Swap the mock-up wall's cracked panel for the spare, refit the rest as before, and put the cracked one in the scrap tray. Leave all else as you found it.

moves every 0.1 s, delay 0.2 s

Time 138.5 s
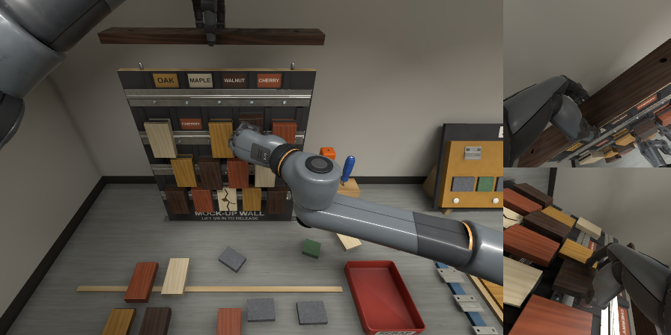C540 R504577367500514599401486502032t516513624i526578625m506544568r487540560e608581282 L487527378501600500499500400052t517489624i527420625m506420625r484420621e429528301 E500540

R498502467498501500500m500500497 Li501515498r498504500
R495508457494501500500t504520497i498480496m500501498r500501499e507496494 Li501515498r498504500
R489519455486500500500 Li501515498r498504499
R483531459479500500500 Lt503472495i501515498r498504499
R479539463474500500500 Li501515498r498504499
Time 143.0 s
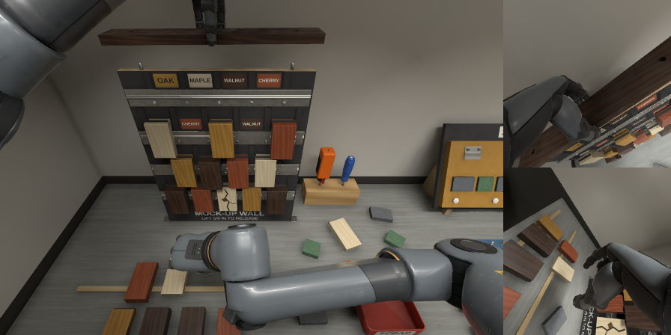C540 R475624316500589545401493513038t517509624i527583625m506544574r487540566e588592290 L487527378501600500499500400052t517489624i527420625m506420625r484420621e429528301 E500540

R511458534530500499500 Li501515498r498503500
R511458535530500499500 Li501515498m500509498r498503500
R511459535530500500500 Li501515498r498503500
R511459536530500500500e510491498 Li501515498r498504500
R510464538527500500500e508492499 Li501515498r498504500
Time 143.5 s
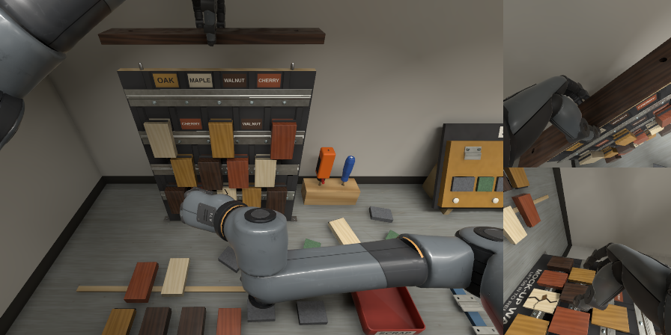C540 R481599337500551586401488507038t517509624i527583625m506544575r487540567e593586291 L487527378501600500499500400052t517489624i527420625m506420625r484420621e429528301 E500540

R508470543523500500500e504495500 Li501515498r498504500
R505481540515500500500e500498501 Li501515498r498504499
R502492533e497498503 Li501515498r498504499
R500498524e496497504 Lt502472495i501515498r498504499
R500500518 Li501515498r498503500
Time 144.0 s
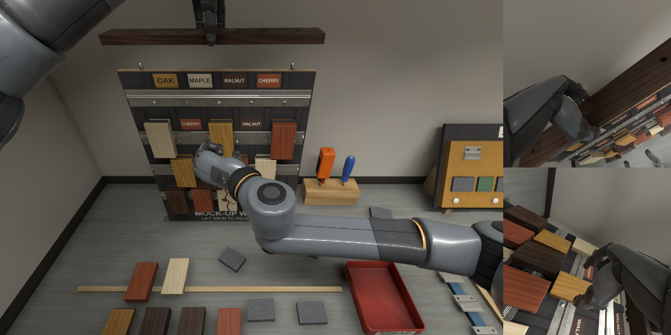C540 R486582358500514599401487502038t517509624i527583625m506544575r487540567e596582291 L487527378501600500499500400052t516489624i527420625m506420625r484420621e429528301 E500540

R500500514 Li501515498r498503500
R500500512 Li501515498r498503500
R501500511 Li501515498r498504500
R500500509 Li501515498r498504500
R500500505 Lt503473495i501515498r498504500
